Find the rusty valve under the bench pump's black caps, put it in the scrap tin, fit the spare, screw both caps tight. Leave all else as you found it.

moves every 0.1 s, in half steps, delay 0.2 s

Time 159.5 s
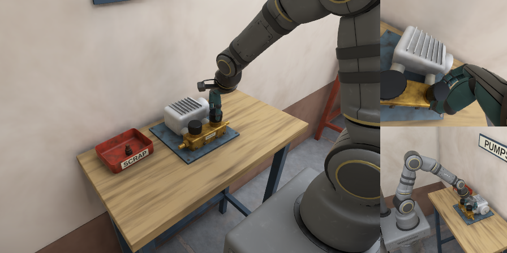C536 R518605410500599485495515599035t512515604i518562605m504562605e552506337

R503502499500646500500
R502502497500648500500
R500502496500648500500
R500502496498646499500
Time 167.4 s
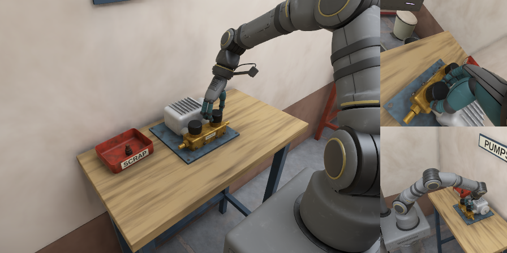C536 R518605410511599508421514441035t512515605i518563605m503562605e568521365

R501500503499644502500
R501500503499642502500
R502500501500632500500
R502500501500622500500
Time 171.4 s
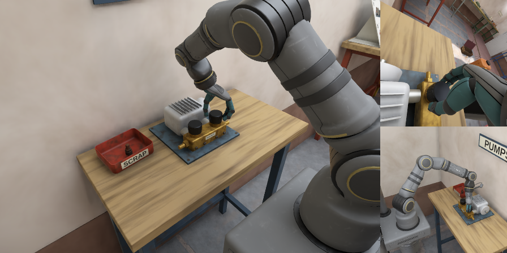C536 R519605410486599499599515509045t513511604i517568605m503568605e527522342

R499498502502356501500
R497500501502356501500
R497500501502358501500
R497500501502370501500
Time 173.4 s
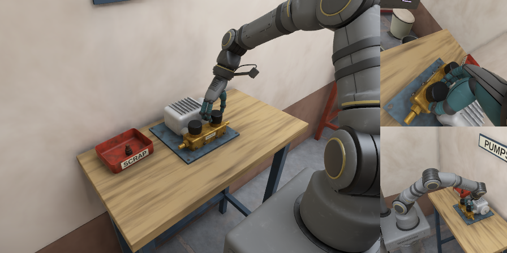C536 R518605410509599511432514428044t513511604i517567605m504568605e568521365

R503500499501356498500
R503500499501356498500
R503500499501362498500
R500498500500400500500
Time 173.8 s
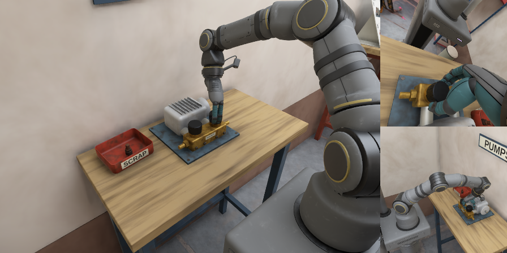C536 R519605410498599514511514402044t513511604i517567605m504568605e562529372

R500498500500446500500
hold
hold
hold
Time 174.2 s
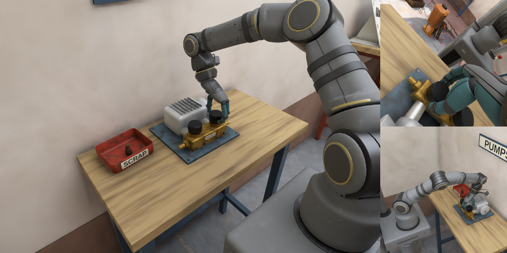C536 R519605410491599511561514422044t513511604i517567605m504568605e557530372

R500500500500506500500t500505500i500495500m500495500
R500500500500514500500
R500500500500528500500t500505500i500495500m500495500
R500500500500546500500t500499500i500500499m500495500
R497500501500580500500t501506499i500495499m500498499
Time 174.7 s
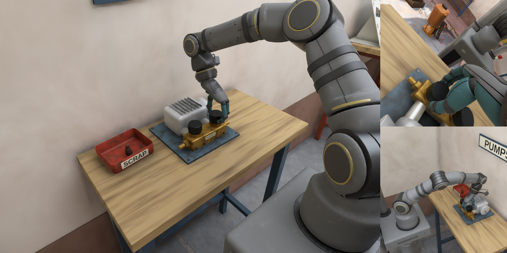C536 R518605410491599511559514421039t513514604i518565606m504564605e557530372

R497500501500612500500t502518497i500488498m500495498
R499500502500636500500t503527493i499482496m500492497
R499498502499644502500t503529491i499480495m500490497
R499498502499646502500t504528491
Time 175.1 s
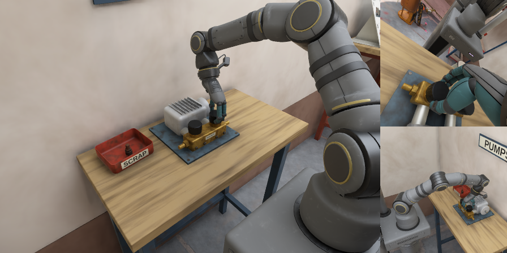C536 R518605410496599514523515404036t512515604i518564605m504563605e559530372

R499498502499646502500t505529490i499479494m500490497
R499498502497646501500
R499498502499646502500
R499498502499644502500
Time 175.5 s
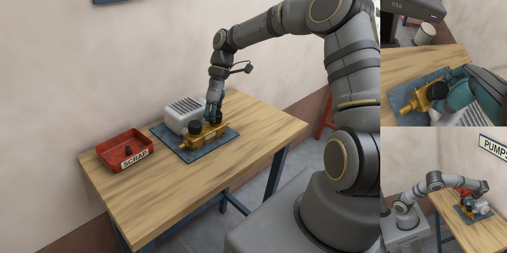C536 R518605410508599512442514420034t512516604i518563605m503562605e567524368

R500498500500644500500
R500500500500644500500
R500500500500644500500
R500500500500632500500
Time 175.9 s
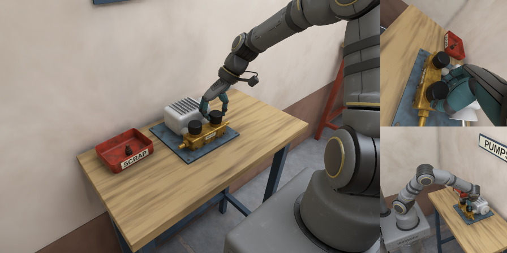C536 R518605410513599501401513492034t512516604i518563605m503561605e569514357

R500500500500618500500
R500500500498606499500
R500500500498600499500
R498500499500598500500
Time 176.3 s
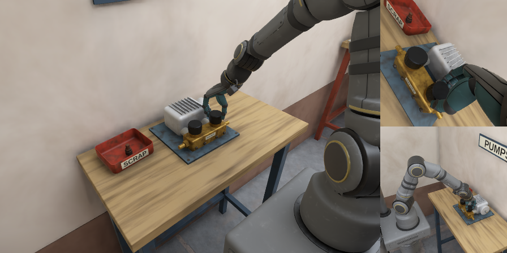C536 R519606410510599491426514566034t512516604i517563605m502561605e563507345

R498500499500600500500
R498500499501610498500
R500500500499622497500
R500500500499634497500
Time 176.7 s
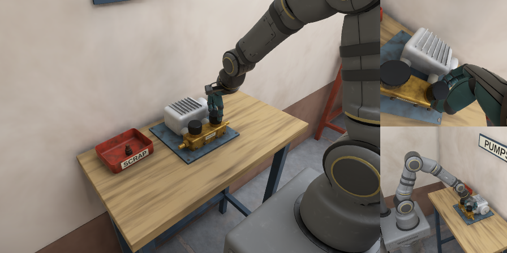C536 R519606410502599486476514596034t512516604i517563605m502562605e553506337

R500500500499640497500
R500500500499644497500
R500500500499646497500e429552528
R498498499498646499500
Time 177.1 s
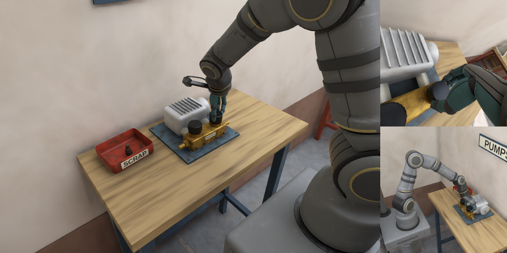C536 R519606410491599488549515586034t512516604i517563605m502562605e540510334

R498500499498640499500
R498500499497612501500
R498500499497580501500
R500498500497556501500
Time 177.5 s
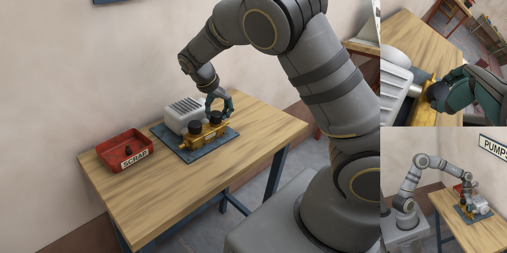C536 R519606410486599498597515519034t511516604i517563605m502562605e529519340

R500498500498546499500
R499500502500544500500
R499500502500544500500
R499498502499544502500
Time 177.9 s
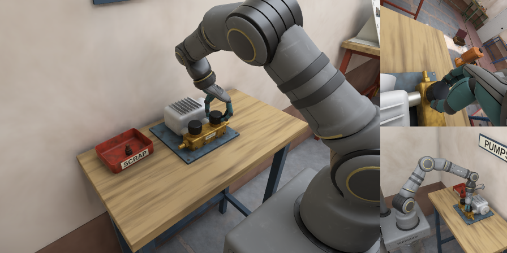C536 R519606410486599504596514477034t512516604i517563605m502562605e525525345

R499498502499544502500
R499498502499544502500
R499500502499546502500
R499498502499546502500
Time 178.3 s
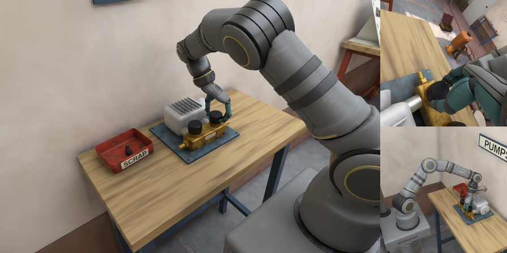C536 R519606410488599507586514452034t512516604i517563605m502562605e525527348

R500500500500546500500
R500498500500544500500
R500498500500544500500
R500498500499544502500t504526492i499481495m502492498
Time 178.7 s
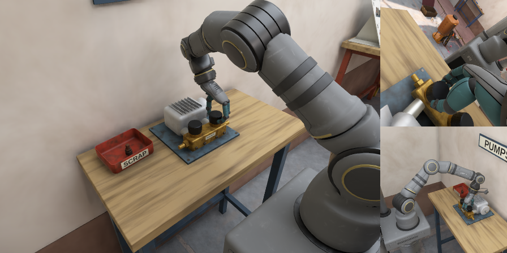C536 R518606410490599510570514430034t512516604i517563605m502562605e525530351

R502498501499544502500t503521495i499485497m502494499
R502498501499546502500
R502500501500544500500
R502500501500530500500t504524493i500483496m500492498
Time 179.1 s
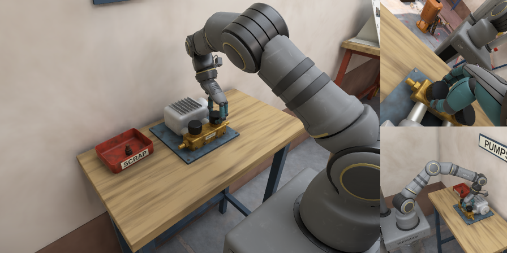C536 R518606410493599512549514414034t513516604i517563605m503562605e526531354

Rt504527492i500481495m500491497
Rt504530490i499479494m500490497
R502498501
hold
